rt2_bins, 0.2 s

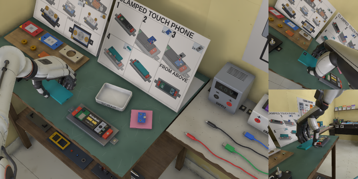R 443 498 65, 0 -1 -100, 98 20 -1, 51, tips 23 32 176, 29 105 178, 6 105 178, -18 104 173, -39 101 155. Camera 179 -301 1050, 39 48 -78, 78 -63 0

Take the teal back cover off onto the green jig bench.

0 127 134 110 128 128 128 186 128 128 128 128 128 128 128 128 128 128 128 128 128 128 128
